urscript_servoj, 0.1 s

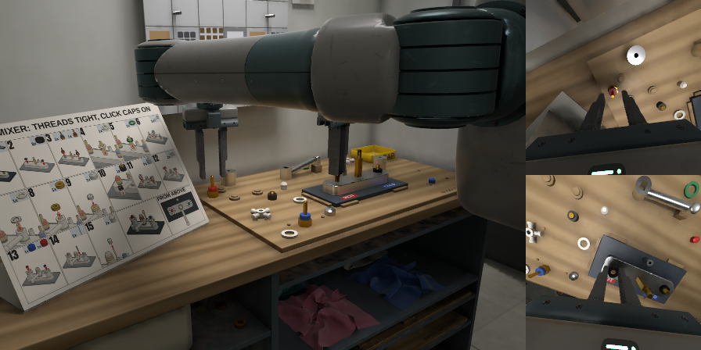R joints 83 26 -83 103 -96 95 -122, 586 -84 86, 0 0 -100, 30 -95 0, 24. L joints 87 24 -90 65 -92 88 -151, 754 183 77, 0 0 -100, -21 -98 0, 40. Torso joints 655. Base. Camera -225 639 398, 81 -50 -29, -53 -85 0
servoj([1.4432, 0.4608, -1.4555, 1.7937, -1.6789, 1.6534, -2.1285]) # right
rq_move(208) # right
servoj([1.5246, 0.4116, -1.5705, 1.1336, -1.6023, 1.5343, -2.6287]) # left
rq_move(175) # left
set_torso([0.655])
set_base([0.000, 0.000, 0.0000])

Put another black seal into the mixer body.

servoj([1.4265, 0.4620, -1.4647, 1.7938, -1.6976, 1.6398, -2.1297]) # right
rq_move(255) # right
servoj([1.4820, 0.4064, -1.5827, 1.1159, -1.6250, 1.4907, -2.6392]) # left
set_base([0.000, 0.000, -0.0002])
